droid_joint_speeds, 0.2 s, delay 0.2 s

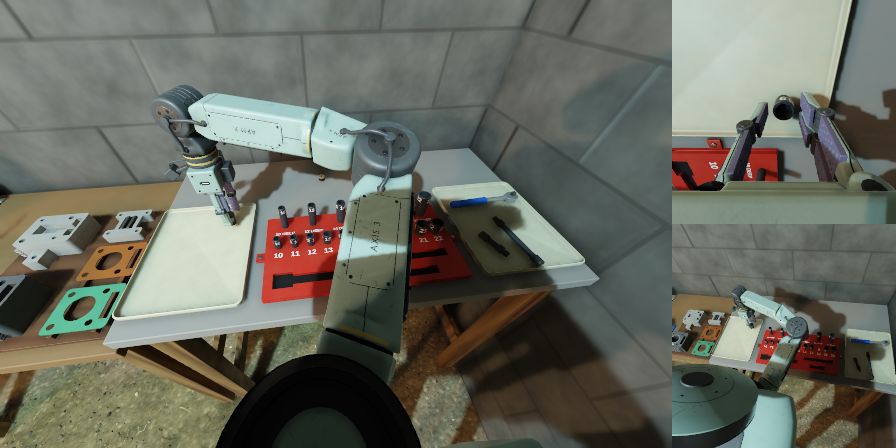R joints 29 106 -84 96 -73 94 -20, 706 186 42, 0 0 -100, 100 -2 0, 41. Torso joints 579. Base. Camera 235 -13 459, 68 -11 -73, -16 -99 0

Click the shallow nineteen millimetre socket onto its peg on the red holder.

[-0.01, 0.00, 0.00, -0.01, 0.00, 0.00, 0.00, 0.66, 0.000, 0.000, 0.000, 0.00]
